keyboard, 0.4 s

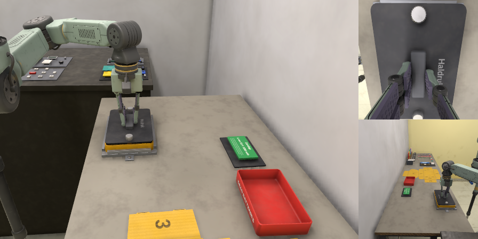R -138 395 740, 0 100 0, 99 0 14, 21. Base. Camera 459, 2 47 88, 100 -3 0

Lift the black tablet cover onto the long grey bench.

> d44 r20 s29 x10
